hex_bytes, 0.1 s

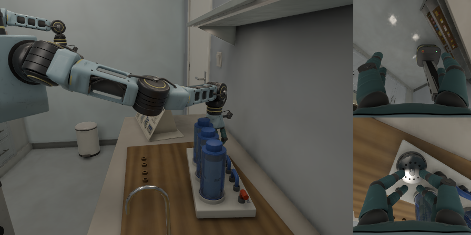R 145 394 833, 0 100 0, 51 0 -86, 26, tips 18 -21 131, 19 21 131, -19 17 131, -19 -17 130. L -594 145 1217, 0 100 0, 84 0 -54, 112, tips 19 66 131, 19 -66 131, -19 -66 131, -19 66 131. Base. Camera 470, 0 32 95, 100 0 0

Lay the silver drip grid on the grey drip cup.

800800800800800800F7B80082E7F78007C27E98007C77F08008397E5800800800800800800000800800800800800800800800800800800800800800800
